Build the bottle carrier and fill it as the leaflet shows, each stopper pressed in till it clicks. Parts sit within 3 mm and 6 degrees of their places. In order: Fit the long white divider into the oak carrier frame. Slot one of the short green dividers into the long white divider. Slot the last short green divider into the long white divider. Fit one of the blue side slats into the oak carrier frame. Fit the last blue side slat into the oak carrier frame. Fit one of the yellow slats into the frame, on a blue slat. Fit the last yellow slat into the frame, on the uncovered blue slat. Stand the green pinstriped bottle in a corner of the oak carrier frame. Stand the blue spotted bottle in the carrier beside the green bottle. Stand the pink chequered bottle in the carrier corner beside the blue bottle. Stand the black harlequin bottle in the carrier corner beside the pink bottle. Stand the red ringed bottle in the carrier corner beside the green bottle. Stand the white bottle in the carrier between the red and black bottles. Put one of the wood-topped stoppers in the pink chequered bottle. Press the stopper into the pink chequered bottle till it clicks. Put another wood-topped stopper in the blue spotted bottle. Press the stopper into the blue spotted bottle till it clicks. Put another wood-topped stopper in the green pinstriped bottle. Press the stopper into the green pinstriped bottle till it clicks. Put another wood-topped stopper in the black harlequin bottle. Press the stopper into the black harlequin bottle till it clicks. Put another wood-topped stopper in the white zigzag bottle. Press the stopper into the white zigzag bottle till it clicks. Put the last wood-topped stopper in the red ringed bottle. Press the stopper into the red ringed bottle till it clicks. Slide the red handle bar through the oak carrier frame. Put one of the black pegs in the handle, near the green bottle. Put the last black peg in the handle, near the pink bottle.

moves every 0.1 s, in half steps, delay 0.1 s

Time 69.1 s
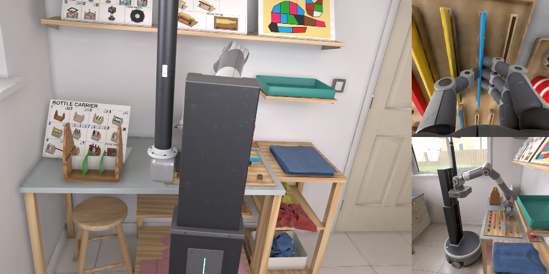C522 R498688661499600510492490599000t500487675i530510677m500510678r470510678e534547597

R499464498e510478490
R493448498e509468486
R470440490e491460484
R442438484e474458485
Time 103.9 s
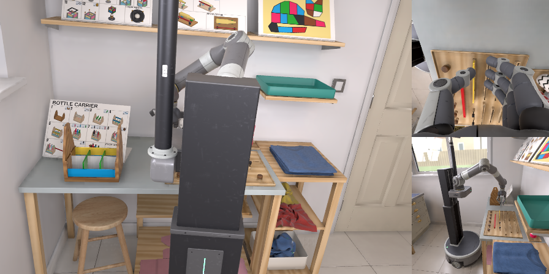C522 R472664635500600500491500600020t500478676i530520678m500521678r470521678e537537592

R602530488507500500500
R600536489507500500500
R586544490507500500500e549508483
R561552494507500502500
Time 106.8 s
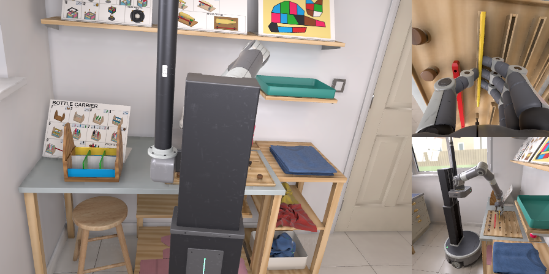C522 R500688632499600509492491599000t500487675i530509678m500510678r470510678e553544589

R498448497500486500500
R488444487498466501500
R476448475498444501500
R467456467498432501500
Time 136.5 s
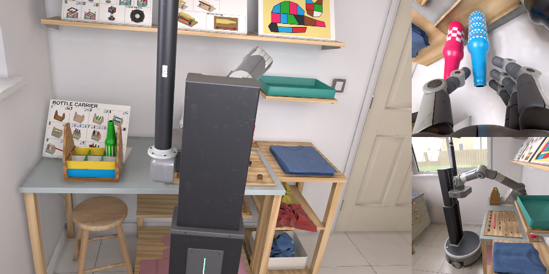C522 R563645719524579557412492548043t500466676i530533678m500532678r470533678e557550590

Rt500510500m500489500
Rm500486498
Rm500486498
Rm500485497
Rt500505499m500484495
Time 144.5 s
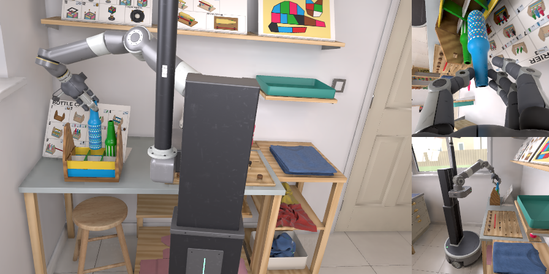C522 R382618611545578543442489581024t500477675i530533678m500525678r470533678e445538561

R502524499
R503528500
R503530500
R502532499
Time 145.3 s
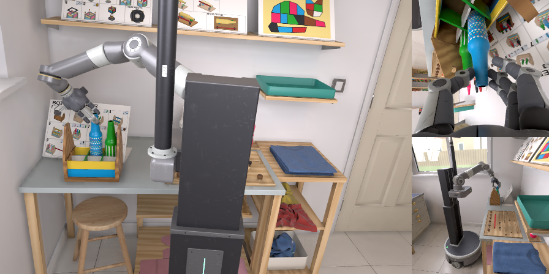C522 R383634611545578544442488581024t500477675i530533678m500525678r470533678e443545564

R500532500
R502520499
R500508497
hold
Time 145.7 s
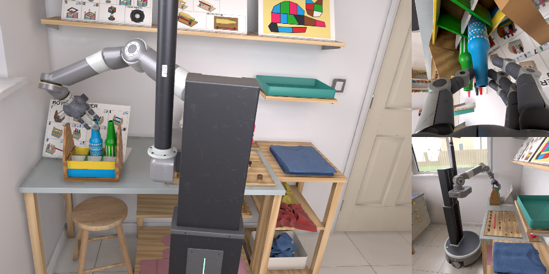C522 R383641611545578544442488581024t500477675i530533678m500525678r470533678e442550565

hold
hold
R501500502t500499501m500486496
Rt500499500m500495499
Ri500501500m500501500r500501500
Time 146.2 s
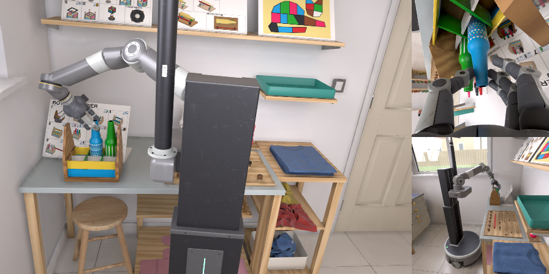C522 R383641611545578544442488581025t500476676i530533678m500524678r470533678e442550565

Rt500500499i500503500m500503500r500503500
R500500500t500499499i500504500m500504500r500504500
R502498499t500497500i500505500m500504500r500505500
R502488499t500491500i500502500m500506500r500502500e504498505
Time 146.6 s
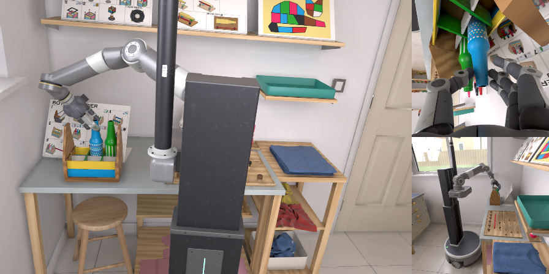C522 R383641611545578544442488581030t500474675i530536679m500528678r470536679e442550565

R500476500i500498500r500498500
R501454502i500495500m500503500r500495500
R507436502
R532438519500502500500
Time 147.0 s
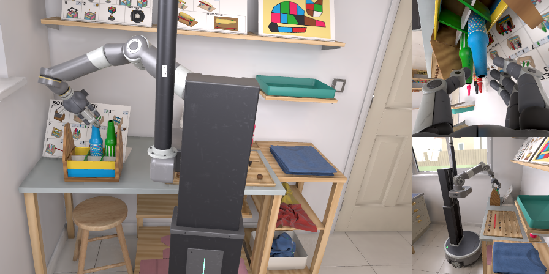C522 R383634611544578544442488581043t500466675i530534679m500533678r470534679e443547565

R562452538502504499500
R582470548e565452536
R589482548500504500500
R592490548
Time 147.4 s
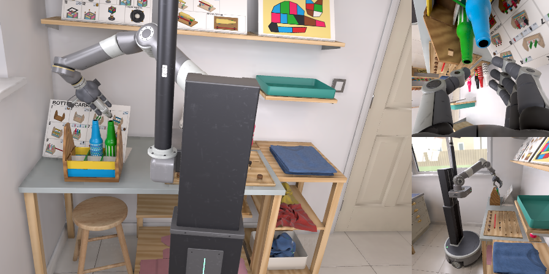C522 R397624619545578544443487581044t500466675i530532678m500533679r470532678e454536569

R593494550
R595498549e572468528
R595500549e571474527
R595500549e569476521
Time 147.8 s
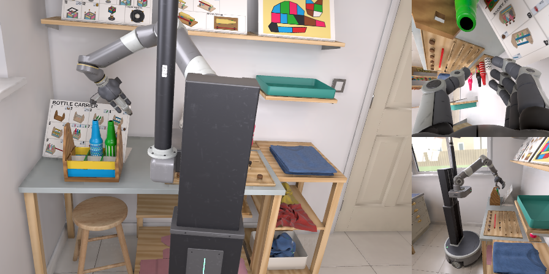C522 R418624630546578543444487582044t500466675i530532678m500533678r470532678e470527576

R595500549499502498500e566478518
R595500549
R593500550
R593500547500502500500
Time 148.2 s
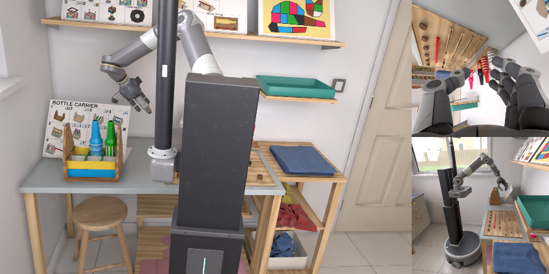C522 R439624641546578543445488582044t500466675i530532678m500533679r470532678e485522580

R593500547
R595502549e563490507
R595502549e563492507
R595502549497502500500e558492504
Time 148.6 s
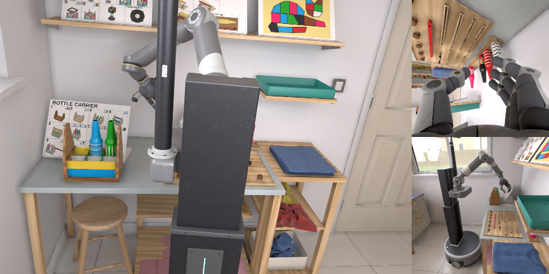C522 R460624652547578542445488583044t500466675i530532678m500533679r470532678e499518581

R593500547e554494502
R593500547e553496500
R595500549e550498500
R595500549e548500501
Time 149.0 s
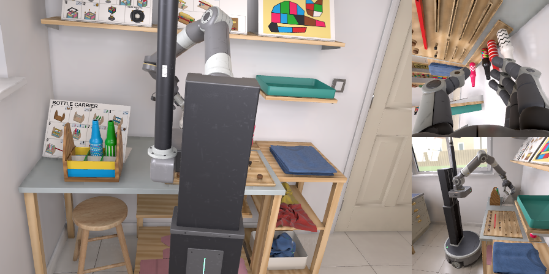C522 R481624662547578541446489583044t500466675i530532678m500533679r470532678e511517581

R595500549e547502502
R595502549500502500500e545506503
R593502547e544508502
R592502548e542510503
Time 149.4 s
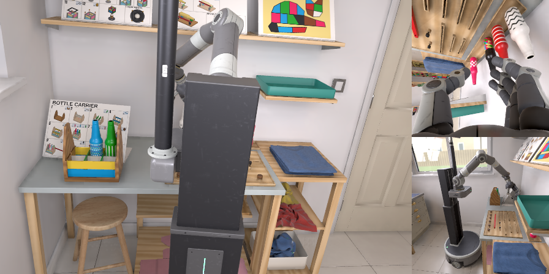C522 R503625673548578540447489584044t500466675i530532678m500533678r470532678e522517582

R593500547e542512503
R595500549499500498500e541516504
R595502549e539518505
R593502547e538520507
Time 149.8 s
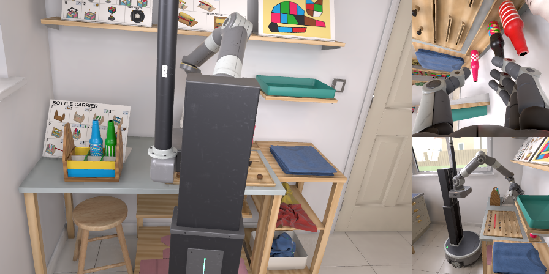C522 R524625684548578539447490584044t500466675i530532678m500533679r470532678e531520583

R593502547e538522507
R593502550e536528511
R593504550500502500500e534534512
R592506548e532538513
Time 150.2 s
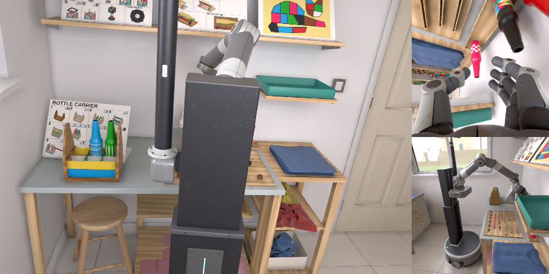C522 R545626695548578539447491584044t500466675i530532678m500533678r470532678e540526584

R592508548e532542516
R592512548502500499500e529548518
R589518548
R573526543
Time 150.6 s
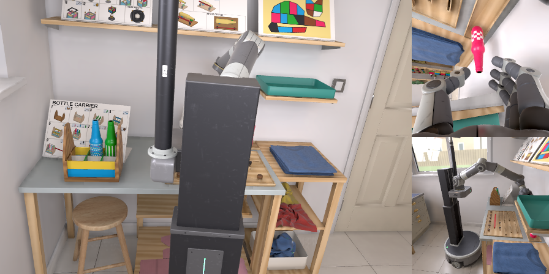C522 R565628706549579538448491585044t500466675i530532678m500533679r470532678e547536588

R555528533502500499500
R530520520
R508508507
hold
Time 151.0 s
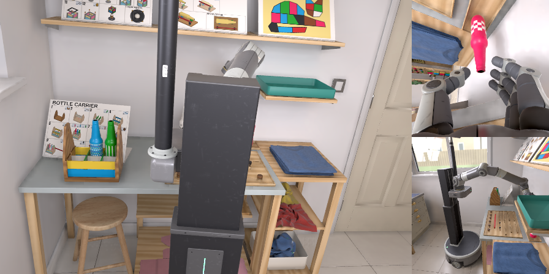C522 R576633712549579538448491585044t500466675i530532678m500533679r470532678e549546592

hold
hold
hold
hold
hold
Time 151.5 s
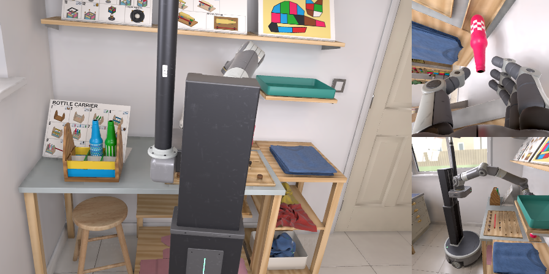C522 R576633712549578538448491585044t500466675i530532678m500533679r470532678e549546592

R498500501
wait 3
R506512505
R513524510
R517530512
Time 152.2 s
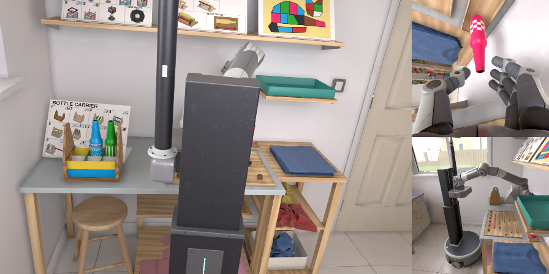C522 R576634712549578538448491585044t500466675i530532678m500533679r470532678e549547593

R517528512
R517528512500500500500
R517526512
R517526512
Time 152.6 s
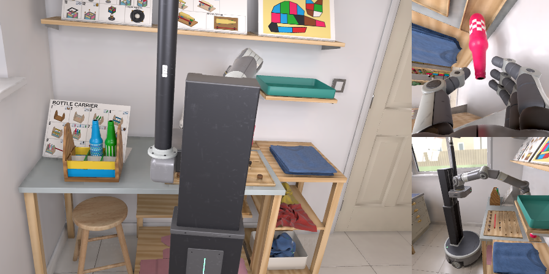C522 R580640715549578538448491585044t500466675i530532678m500533678r470532678e549555595

R513522510500500500500
R508512507
hold
hold
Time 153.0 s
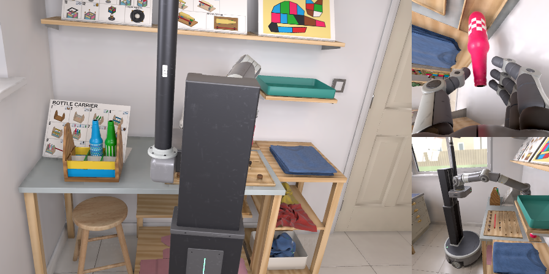C522 R583645717549579537449492585044t500466675i530532678m500533679r470532678e548561597

hold
R500500500t500510501m500490500
Rm500486498
Rm500485497
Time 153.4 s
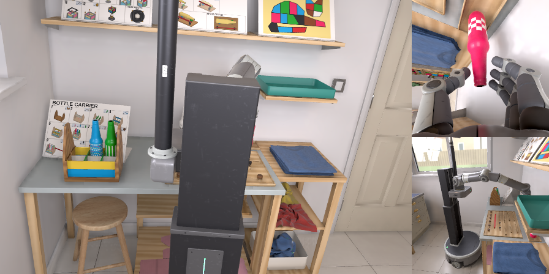C522 R583645717549579538448491585041t500467676i530532678m500531679r470532678e548561597

Rt500504500m500485497
Rt500505499m500485495
Rt500507498m500484495
Rt500511497
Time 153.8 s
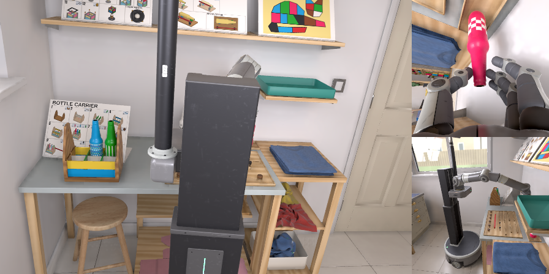C522 R583645717549579538448491585026t500472677i530532678m500521678r470532678e548561597

Rt500514496
Rt500516495
Rt500518493
hold
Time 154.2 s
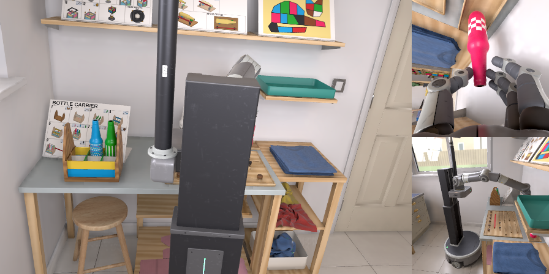C522 R583645717549579538448491585025t500474677i530532678m500522678r470532678e548561597

hold
R500492500
R500484500
R500472500
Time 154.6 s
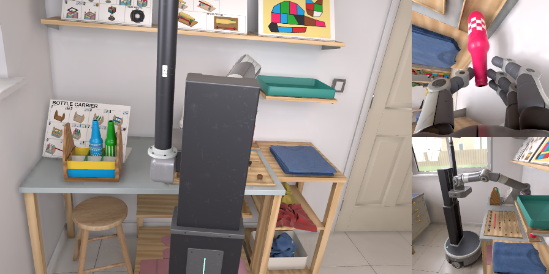C522 R583644717549579538448491585024t500476675i530532678m500524679r470532678e548560597

R499466498
R492466493e510480493
R486470491500498500500e510474490
R479478486500494500500
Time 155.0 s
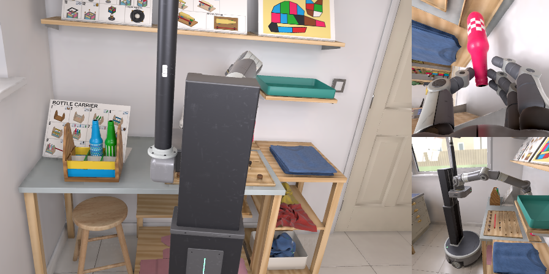C522 R581638717549579538448491585024t500476675i530532678m500524679r470532678e549556596

R470484480500492500500
R461486475500488500500
R452486466498484501500
R441486459498478501500
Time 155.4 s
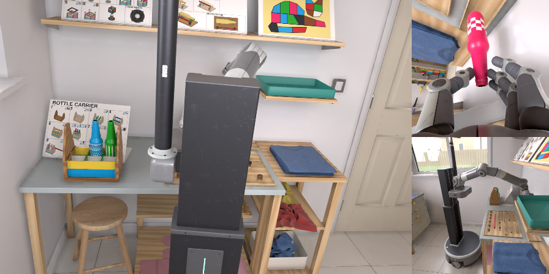C522 R574634712546578542441491581024t500476675i530532678m500524679r470532678e551547592

R433486455500474500500
R428488452500470500500e517442460
R424490450498466501500
R423490448498464501500
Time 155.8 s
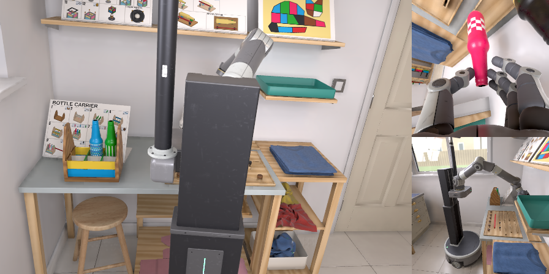C522 R558632702536578551426491566024t500476675i530532678m500524679r470532678e554533583

R422490446498464501500
R420490448498464501500
R423492451498462501500e513468465
R422492454498462501500e516474468
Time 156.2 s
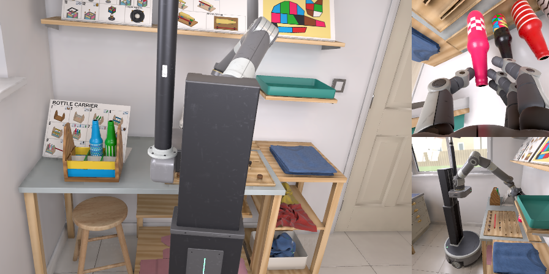C522 R540630690521578558410492543024t500476675i530532678m500524679r470532678e555522574

R423490455498462501500e510476470
R420488458498462501500e507478472
R421486459500462503500
R423484461500462503500
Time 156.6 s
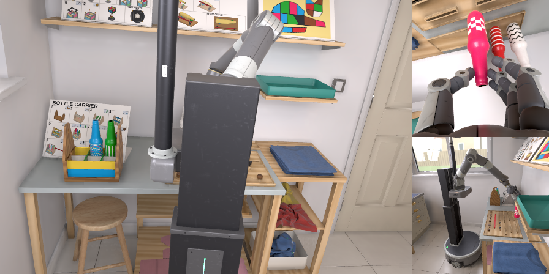C522 R522628681503579561402492515024t500477675i530532678m500524679r470532678e557516568

R420482460500462503500
R419482463500462503500
R419480463500462503500e515498486
R419478463500462503500e524508489
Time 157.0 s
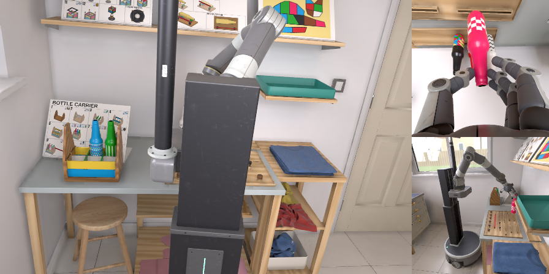C522 R504624672484579560401491487024t500477675i530532678m500524679r470532678e557512563

R418478464498462504500
R416476466498462504500
R415474464500460503500
R415476464500460503500
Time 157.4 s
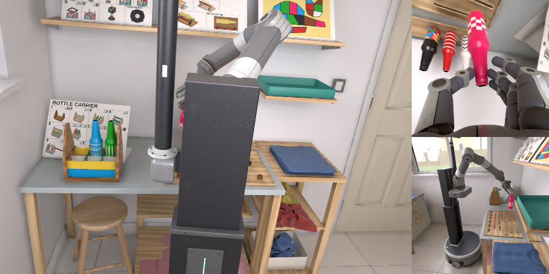C522 R486619663467579552409489459024t500477675i530532678m500524679r470532678e562514561

R413474465500462503500
R412474467500462503500e525550529
R411474465500462503500e517552535
R412474464498462501500e505546539
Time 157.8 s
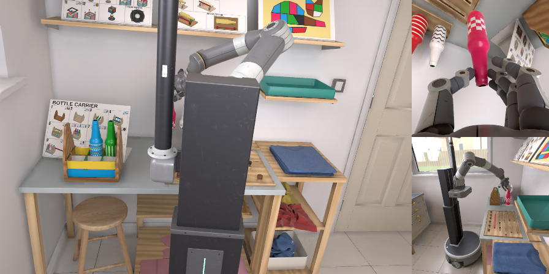C522 R466614655453579540425488435024t500477675i530532678m500524679r470532678e568523566

R409474463498462501500
R407476463500462503500
R406476466500462503500
R405476467500464500500
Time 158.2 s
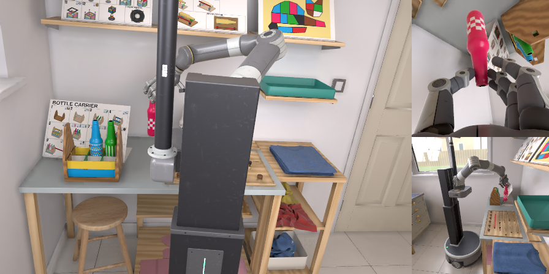C522 R445609646443579524447488416024t500477675i530532678m500524679r470532678e566531575

R401476469500464500500
R399480473501464502500
R399482476501466502500e430534550
R397484480503466500500e419534549
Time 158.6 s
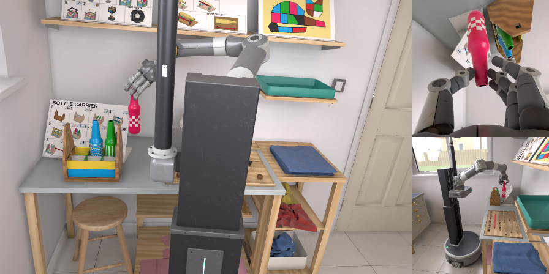C522 R423604640439579508473488405024t500477675i530532678m500524679r470532678e554538586

R395486484503468500500e408528545
R394490485503470500500e403526538
R395494484504472502500
R403498481504478502500
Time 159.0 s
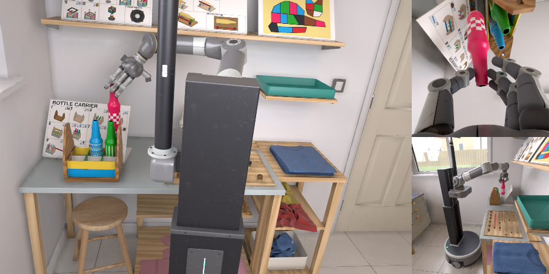C522 R399602636439579493497490401024t500477675i530532678m500524679r470532678e533544596

R409500476501482502500
R417502470500484500500
R426508466501486502500
R439512456501488502500
